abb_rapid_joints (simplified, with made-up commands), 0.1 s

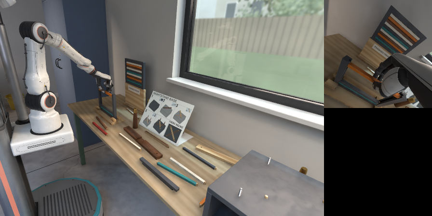R joints -43 1 124 -63 33 69, 509 322 993, 10 2 -99, 98 15 10, 7, tips 21 53 175, 33 82 177, 9 82 177, -15 61 79, -31 59 72. Torso joints 499. Base. Camera 108 -1155 1461, 51 77 -38, 84 -54 5
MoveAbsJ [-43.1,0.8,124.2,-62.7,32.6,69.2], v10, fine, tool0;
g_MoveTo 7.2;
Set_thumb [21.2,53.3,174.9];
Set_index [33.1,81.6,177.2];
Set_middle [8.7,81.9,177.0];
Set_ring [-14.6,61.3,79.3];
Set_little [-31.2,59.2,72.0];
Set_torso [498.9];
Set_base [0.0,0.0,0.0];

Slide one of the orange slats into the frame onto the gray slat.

MoveAbsJ [-43.2,3.3,125.8,-69.1,30.1,77.7], v300, fine, tool0;
g_MoveTo 0.0;
Set_thumb [23.5,83.0,162.1];
Set_index [30.4,66.0,171.1];
Set_middle [7.3,66.6,168.9];
Set_ring [-15.0,61.8,78.9];
Set_little [-30.4,59.1,72.0];
Set_base [0.1,0.0,0.0];
